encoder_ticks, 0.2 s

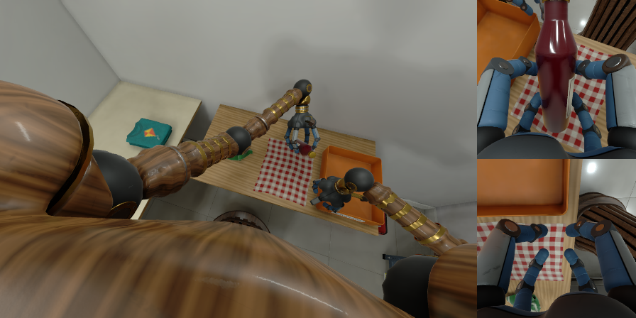R joints 89 65 -128 134 46 -84 -78, 377 -316 963, 0 0 -100, -69 72 0, 50, tips 0 -34 179, 35 0 179, 0 35 179, -35 0 179. L joints -19 44 -14 50 50 -116 18, 587 -169 1021, -64 -31 -71, -75 46 47, 74, tips 0 47 177, 45 -3 177, 2 -46 178, -46 2 178. Torso joints 558. Base. Camera 95 13 1780, 40 13 -91, 30 -95 0
3059,2786,591,3568,2568,1095,1166,50,0,-34,179,35,0,179,0,35,179,-35,0,179,1831,2548,1892,2618,2615,731,2252,74,0,47,177,45,-3,177,2,-46,178,-46,2,178,558,0,0,2048

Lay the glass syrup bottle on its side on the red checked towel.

3058,2786,592,3568,2568,1095,1167,50,0,-34,179,35,0,179,0,35,179,-35,0,179,1861,2590,1724,2607,2682,727,2174,59,1,25,168,16,19,163,-18,-14,163,-14,-17,162,559,0,0,2048
